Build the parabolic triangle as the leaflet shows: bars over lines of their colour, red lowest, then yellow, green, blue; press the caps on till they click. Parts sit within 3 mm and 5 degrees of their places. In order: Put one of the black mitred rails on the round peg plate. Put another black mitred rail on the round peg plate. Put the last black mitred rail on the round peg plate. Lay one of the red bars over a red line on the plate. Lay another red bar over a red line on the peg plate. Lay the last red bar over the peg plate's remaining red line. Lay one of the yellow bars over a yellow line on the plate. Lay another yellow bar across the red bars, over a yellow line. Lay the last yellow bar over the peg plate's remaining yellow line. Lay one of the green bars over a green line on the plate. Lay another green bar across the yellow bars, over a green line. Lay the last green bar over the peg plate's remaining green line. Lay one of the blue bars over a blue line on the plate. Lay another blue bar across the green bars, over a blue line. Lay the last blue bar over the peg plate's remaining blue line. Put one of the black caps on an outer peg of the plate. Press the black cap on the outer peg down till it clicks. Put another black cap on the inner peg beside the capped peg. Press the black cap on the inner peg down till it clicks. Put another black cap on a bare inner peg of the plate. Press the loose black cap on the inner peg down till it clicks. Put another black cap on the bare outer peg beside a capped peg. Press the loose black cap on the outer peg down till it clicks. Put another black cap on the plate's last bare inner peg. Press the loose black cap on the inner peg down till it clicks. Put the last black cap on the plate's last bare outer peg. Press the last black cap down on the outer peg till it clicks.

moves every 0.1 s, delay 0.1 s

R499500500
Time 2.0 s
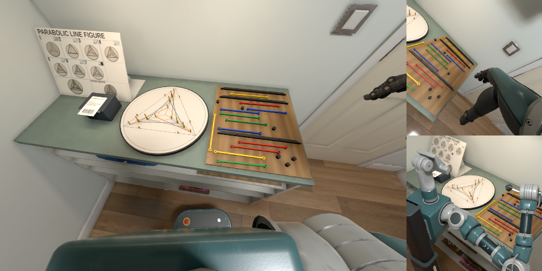C557 R602556299500600499496501600096t515488623i521606624m504606625r487607622l472604602e623566222 E498558

B501500505
B503502516
R498499500 B505503533
B507505549
B509506562
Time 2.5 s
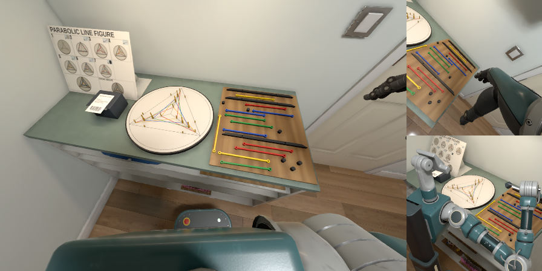C557 R602556299500600500496500600096t515488623i521606624m504606625r487607622l472604602e622566220 E498558

B511507570
B512508574
R499500500 B511508573
B510507568
B509506559
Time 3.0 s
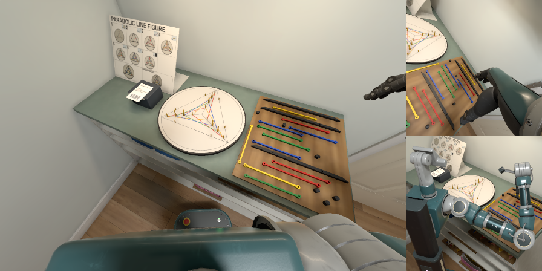C557 R602556299500600499496501600096t515488623i521606624m504606625r487607622l472604602e623565218 E498558

B507505547
B504503531
B502501514
hold
hold
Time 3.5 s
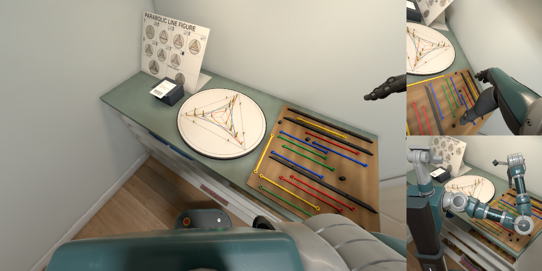C557 R602556299500600499496501600096t515488623i521606624m504606625r487607622l472604602e623566221 E498558

hold
hold
hold
hold
R499501500
R498502501500501501500
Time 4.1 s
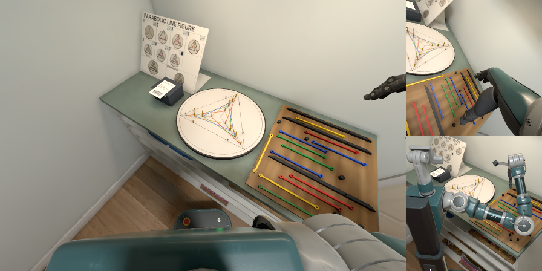C557 R602556299500600499496501600096t515488623i521606624m504606625r487607622l472604602e623566222 E498558

R497503502499501502500e500505501
R496504502499501502500e500507503
R496506503499502502500e499506504
R494507504499502503500e499507502
R493508505499502503500e499507503
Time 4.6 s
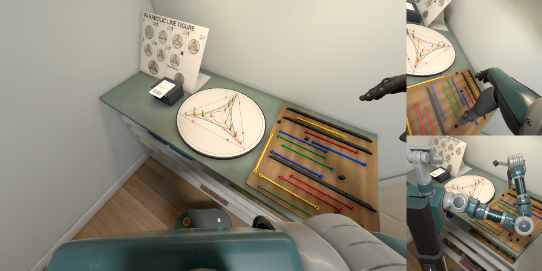C557 R601558300497600498498502600096t515488623i521606624m504606625r487607622l472604602e622567223 E498558

R493510506499502503500e499509505
R492510507499503504500e499510505
R490511508498503505500e499510507
R488511508498503505500e498510510
R487512509498502504500e498511510
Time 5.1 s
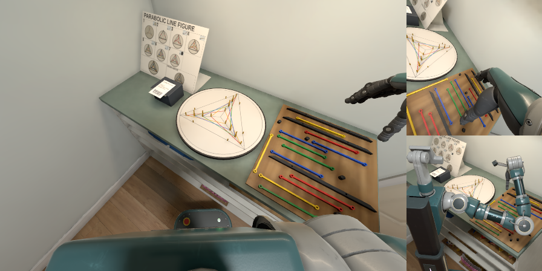C557 R597563304490599496503504600096t515488623i521606624m504606625r487607622l472604602e622571226 E498558

R485512510498502504500e498511512
R484513511498503505500e498511512
R482512512498503505500e498511513
R480512512498502505500e497510516
R479511512498502504500e497510517
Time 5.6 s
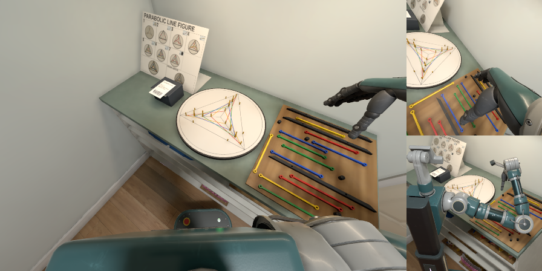C557 R590570309481598493507509599096t515488623i521606624m504606625r487607622l472604602e622575232 E498558

R477512512497502504500e497509518
R476511512497502504500e497508519
R474509512498502503500e496508520
R473508512498502502500e496507522
R472508512498502502500e496505522
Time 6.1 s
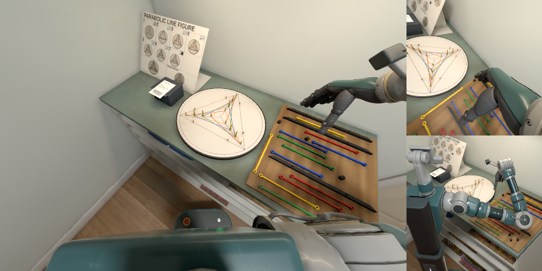C557 R578576315474596489509514599096t515488623i521606624m504606625r487607622l472604602e620578242 E498558

R472508511498502502500e496504521
R472506510e495503522
R471505509499501500500e495501523
R471505509499501499500e495498524
R472505508499502499500e495496522
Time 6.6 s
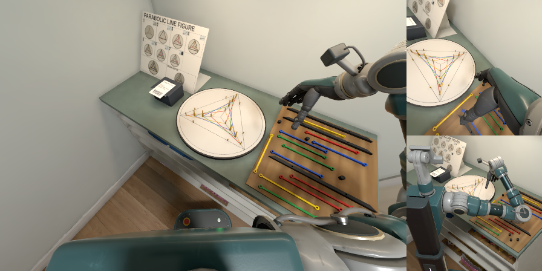C557 R565579321472595486511518598096t515488623i521606624m504606625r487607622l472604602e619578254 E498558

R473504506499502499500e496494520
R475503505500502498500e497491518
R476503504500502497500e497488519
R478504504500502496500e498486517
R480503503500503496500e498485516
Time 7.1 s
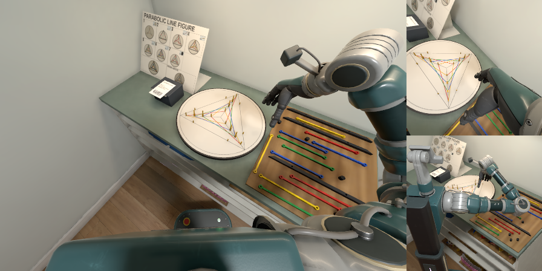C557 R552582325475596485515519597096t515488623i521606624m504606625r487607622l472604602e617574266 E498558

R483503502501503496500e499484512
R485503501502503496500e499483510
R487503501502503496500e498482510
R489503501502504496500e500482508
R491503501502504495500e500483508
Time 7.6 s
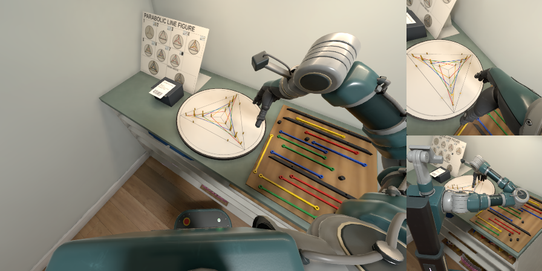C557 R544584326482598488521516596096t515488623i521606624m504606625r487607622l472604602e615567274 E498558

R494502500502504495500e500482506
R495502500502504495500e499482506
R497502500502504496500e500482503
R498502500502504496500e501484502
R499501500503504496500e500486502
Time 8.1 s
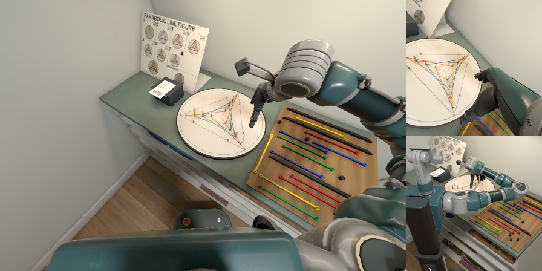C557 R542586327489599492530511595096t515488623i521606624m504606625r487607622l472604602e614557278 E498558

R500501499503503496500e499485501
R501501499502503496500e501487501
R502501499502503496500
R502501499502503497500
R501501500502503498500
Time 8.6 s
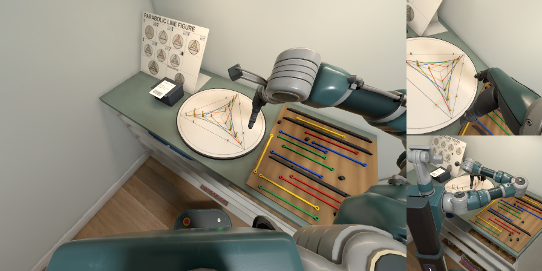C557 R543587328496600497536504593096t515488623i521606624m504606625r487607622l472604602e613551280 E498558

R502500500502503498500
R501500499501502498500
R501500499501502498500
Re503478494
R500499499
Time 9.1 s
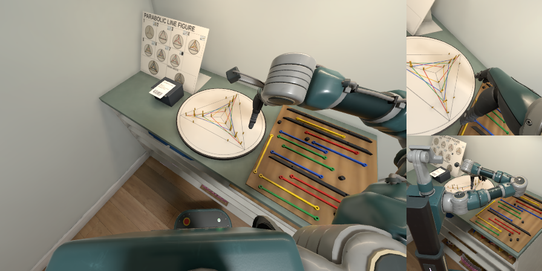C557 R544587328499600500540501592096t515488623i521606624m504606625r487607622l472604602e613551281 E498558

hold
hold
R499500499
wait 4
R498499498
hold
R498499498
hold
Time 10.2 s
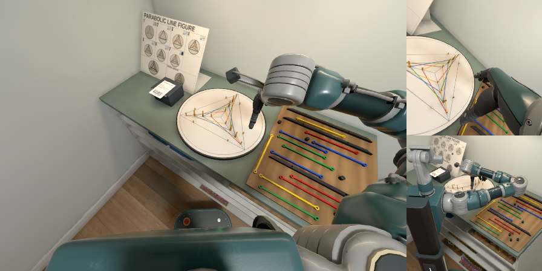C557 R544587328500600500540500591096t515488623i521606624m504606625r487607622l472604602e613551281 E498558

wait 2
Rr500497501
Ri501500500m501500500r500476499l501488505
Ri502500500m502500500r501442481l505457504
Rr502440455l507437481
Ri502500500r502462451l505450456
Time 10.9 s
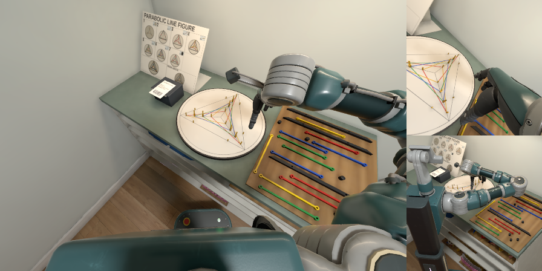C557 R544587328500600500540500591096t515488623i522605624m505606625r488563613l475575609e613551281 E498558

Rr501489467l503477458
Rr501499488l501498477
Rl500501491
Rr501500498l500501496 E496499
Rr500500498l500501497 E477497
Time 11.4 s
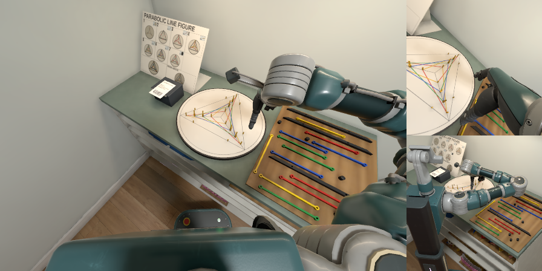C557 R544587328500600500540500591096t515488623i524605624m506606625r490540570l479538561e613551281 E498558

Rr500500496 E446492
E411487
Rr500500498 E385482
E374481
E383482
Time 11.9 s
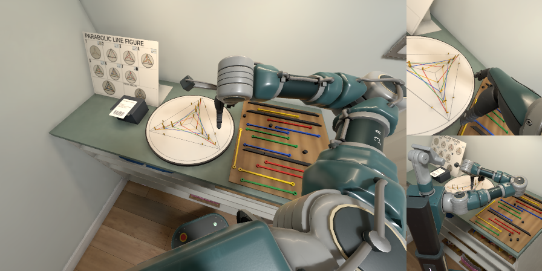C554 R508588336500600500506500600096t515488623i524605624m506606625r490540566l479539560e589552317 E477554

E409486
E445492
hold
hold
hold
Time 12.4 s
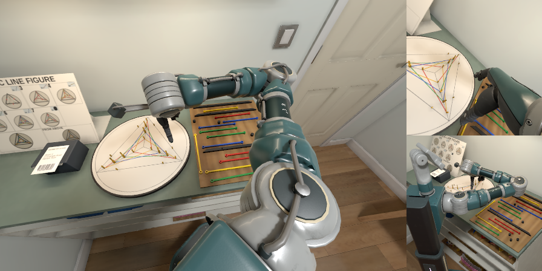C551 R468589331500600500468500595096t515488623i524605624m506606625r490540566l479539560e550553343 E455551

hold
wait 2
R502500507501501500500t500504501i500493501m500496500
R505501518t500509501i500488501m500491500
R510505532501502500500t500511501i500486501m500488500
R514509543t500513500i500488500m500488500
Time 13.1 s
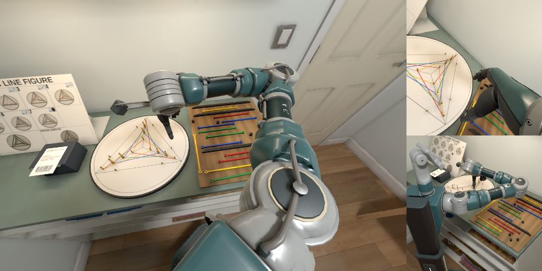C551 R469590336500600500468500595089t515494624i524596626m506600625r490540566l479539560e552554342 E455551

R518512548501502501500t500512500i500489500m500488500
R520513548502503501500t500513500i500489500m500488500
R524514546502503500500t500514500i500489500m500488500
R527514544502503500500t500512500i500488500m500488500
R531514542502503501500t500510500i500488500m500488500
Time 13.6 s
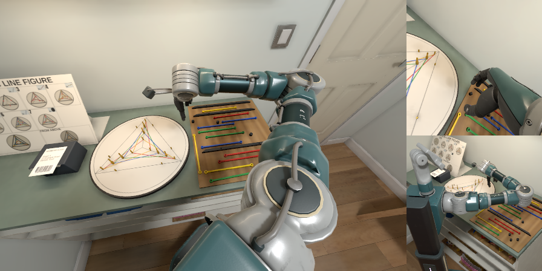C551 R479596360500600502472498596050t515514624i524578626m506581625r490540566l479539560e568555336 E455551

R534515540502503501500t500509500i500487500m501488500
R537515537502503500500t500509500i500494500m501488500
R540516534501503500500t500510500i500495500m500495500
R542516530501503500500t500503500m500495500
R545516527t500504500
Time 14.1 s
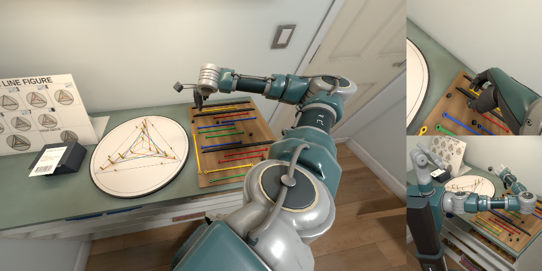C551 R497605380499600503478497597022t515528624i524564626m506565625r490540566l479539560e581554327 E455551

R547516523502502501500t500503499i499497499m500497499
R549517520502503501500t501511497i499494498m499494498r500501498l500500498
R549518517502503500500t500501500i500499500m500499500r500501500l501500500e519495480
R547518514502503500500i500502501m500501501e516497482
R537515509r500500501l500500501
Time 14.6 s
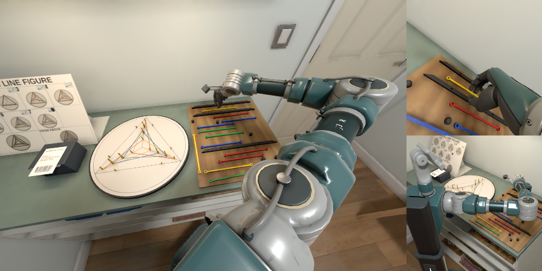C551 R521613392499600505482494598011t516534623i523560625m506561625r490541565l479539559e591550316 E455551

R525511505i500502500
R512506501m500501500
hold
R500499498
hold
R499501499
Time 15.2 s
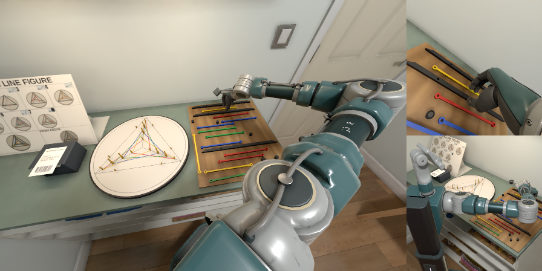C551 R530618394499600506483493598017t515531624i523563625m506563625r490540566l478539559e595549312 E455551

R497507498
R495513497
R495514497
R498513498
R499509498
